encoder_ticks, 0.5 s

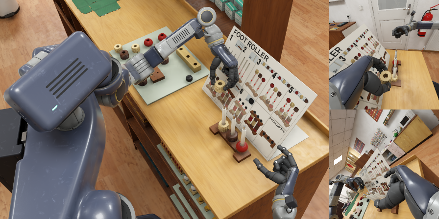R joints 28 35 -51 65 117 -58 -1, 533 30 1022, -36 93 0, 93 36 0, 50, tips 15 3 124, 15 91 125, 6 44 75, -10 40 66, -21 39 60. L joints 64 58 -47 72 90 -105 -28, 455 338 1036, -32 -38 -87, -77 64 1, 35, tips 15 -23 124, 24 -73 125, 6 -73 125, -10 -43 56, -22 -42 51. Torso joints 630. Base. Camera 231 -490 1972, 1 63 -78, 99 -14 -10
2366,2444,1472,2788,3375,1391,2034,50,15,3,124,15,91,125,6,44,75,-10,40,66,-21,39,60,2777,2707,1518,2866,3070,857,1725,35,15,-23,124,24,-73,125,6,-73,125,-10,-43,56,-22,-42,51,630,0,0,2048

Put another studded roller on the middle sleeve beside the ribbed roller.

2369,2443,1470,2794,3372,1393,2037,50,15,3,124,16,91,125,6,43,75,-10,40,67,-21,39,59,2534,2805,1503,2725,3124,836,1643,20,17,-41,120,22,-64,123,6,-65,123,-11,-44,55,-22,-42,51,630,0,0,2048
